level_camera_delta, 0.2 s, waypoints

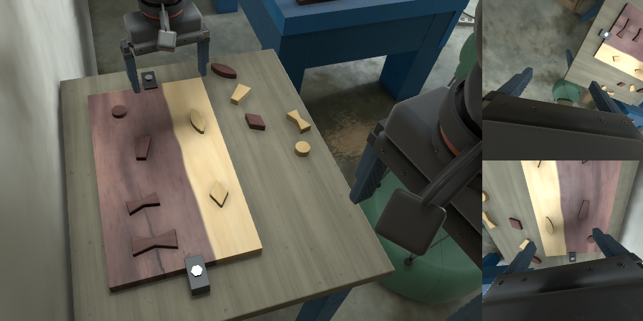R -101 482 557, 0 100 0, -91 0 -41, 110. L 150 298 150, 0 100 0, -46 0 89, 110. Camera 653, 4 79 61, 100 -5 0

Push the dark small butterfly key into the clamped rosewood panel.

R507490528501500499500 L500500501500500500500
